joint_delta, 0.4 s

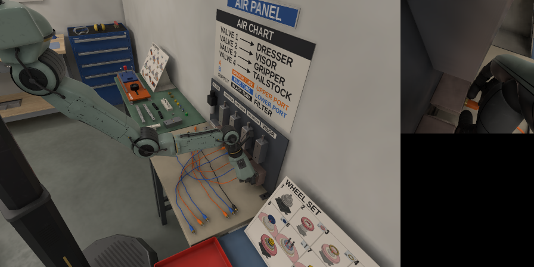R joints 37 35 59 -13 -75 91, 636 -438 41, 47 17 -87, -41 -83 -38, 12, tips 22 35 129, 24 79 130, 8 53 84, -13 48 77. Torso joints 744. Base. Camera -123 -789 889, 61 52 -60, 65 -76 1

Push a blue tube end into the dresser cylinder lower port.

R505479558498462496499t500499500i500499500m500500505r500500503 B500500500
